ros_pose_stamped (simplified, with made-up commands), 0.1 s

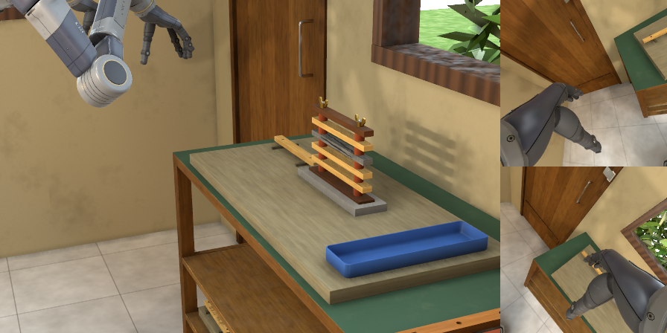R 479 -158 316, 0 0 -100, 100 0 0, 96, tips 15 -12 123, 21 106 124, 4 106 125, -13 107 122, -28 104 102. L 481 162 313, 0 0 -100, -100 0 0, 96, tips 15 12 123, 21 -106 124, 4 -106 125, -13 -107 122, -28 -104 102. Base. Camera -600 -1765 675, 61 72 -32, 76 -65 -2
right_pose: {position: {x: 0.4792, y: -0.1578, z: 0.3155}, orientation: {x: 0.707, y: 0.707, z: 0.000, w: 0.003}}
right_gripper: {position: 0.0960}
right_thumb: {thumb_x: 0.0150, thumb_y: -0.0120, thumb_z: 0.1231}
right_index: {index_x: 0.0211, index_y: 0.1057, index_z: 0.1242}
right_middle: {middle_x: 0.0040, middle_y: 0.1063, middle_z: 0.1253}
right_ring: {ring_x: -0.0125, ring_y: 0.1067, ring_z: 0.1216}
right_little: {little_x: -0.0281, little_y: 0.1044, little_z: 0.1022}
left_pose: {position: {x: 0.4812, y: 0.1616, z: 0.3130}, orientation: {x: 0.707, y: -0.707, z: 0.002, w: 0.001}}
left_gripper: {position: 0.0960}
left_thumb: {thumb_x: 0.0150, thumb_y: 0.0120, thumb_z: 0.1231}
left_index: {index_x: 0.0211, index_y: -0.1057, index_z: 0.1242}
left_middle: {middle_x: 0.0040, middle_y: -0.1062, middle_z: 0.1253}
left_ring: {ring_x: -0.0125, ring_y: -0.1069, ring_z: 0.1215}
left_little: {little_x: -0.0281, little_y: -0.1044, little_z: 0.1022}
base: {forward: 0.0000, left: 0.0000, turn_left: 0.000}

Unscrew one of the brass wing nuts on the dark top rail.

right_pose: {position: {x: 0.4811, y: -0.1621, z: 0.3139}, orientation: {x: 0.707, y: 0.707, z: 0.001, w: 0.000}}
left_pose: {position: {x: 0.4832, y: 0.1576, z: 0.3129}, orientation: {x: 0.707, y: -0.707, z: 0.000, w: -0.001}}
base: {forward: 0.0157, left: -0.0350, turn_left: -0.028}
